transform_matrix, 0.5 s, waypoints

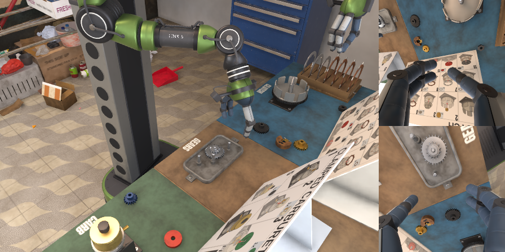R 453 -127 96, 0 1 -100, -85 53 1, 81, tips 0 -50 146, 12 48 147, -12 49 147. L 636 156 263, 1 -29 -96, 45 86 -26, 18, tips 0 18 145, 12 -17 146, -12 -17 146. Base. Camera 686 -754 656, -40 64 -66, 85 53 -1
right matrix: -0.529 -0.849 0.003 0.453 -0.849 0.529 0.014 -0.127 -0.013 0.005 -1.000 0.096; gripper: 0.081; thumb: 0.000 -0.050 0.146; index: 0.012 0.048 0.147; middle: -0.012 0.049 0.147
left matrix: -0.893 0.449 0.011 0.636 0.427 0.856 -0.292 0.156 -0.141 -0.257 -0.956 0.263; gripper: 0.018; thumb: 0.000 0.018 0.145; index: 0.012 -0.017 0.146; middle: -0.012 -0.017 0.146
base: 0.000 0.000 0.000

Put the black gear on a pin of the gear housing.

right matrix: -0.511 -0.860 -0.001 0.489 -0.860 0.511 0.008 -0.035 -0.006 0.005 -1.000 0.067; gripper: 0.040; thumb: 0.000 -0.028 0.146; index: 0.012 0.026 0.147; middle: -0.012 0.027 0.147
left matrix: -0.893 0.449 0.011 0.636 0.427 0.856 -0.293 0.156 -0.141 -0.257 -0.956 0.263; index: 0.012 -0.017 0.147; middle: -0.012 -0.017 0.147
